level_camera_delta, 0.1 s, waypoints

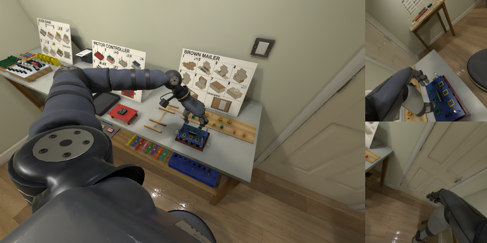R 545 290 -116, 0 100 0, 62 0 78, 96, tips 15 -12 123, 21 106 124, 4 106 125, -13 107 122, -28 104 102. L 51 499 399, 1 100 1, -90 0 43, 48, tips 15 -15 124, 24 -78 125, 6 -79 125, -10 -40 66, -21 -39 60. Base. Head 38 50. Camera 622, 0 77 64, 100 0 0

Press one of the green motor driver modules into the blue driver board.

R500500501 L500500500499500501501t500500500i499498501m500501500r500500500l500500500 B500500501 E499500
